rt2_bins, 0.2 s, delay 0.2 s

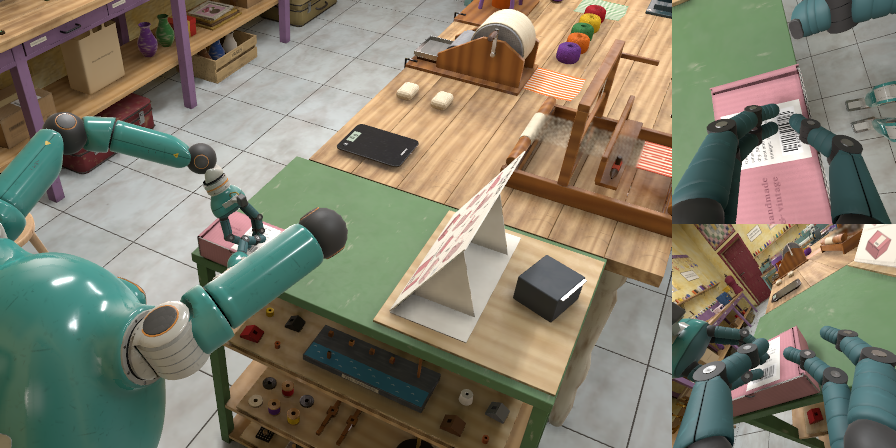R 504 -127 985, 98 9 -19, -1 -88 -48, 35, tips 0 -25 146, 12 47 147, -12 6 145. L 545 -45 943, 2 -53 -85, -95 25 -18, 11, tips 0 15 146, 12 -13 147, -12 -14 147. Base. Camera -504 -824 2057, 69 36 -63, 48 -88 2

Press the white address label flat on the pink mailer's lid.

0 128 128 128 128 128 128 183 128 128 128 128 128 128 128 128 128 128 128 125 128 128 128 233 128 128 128 128 128 128 128 128 128 128 128 128
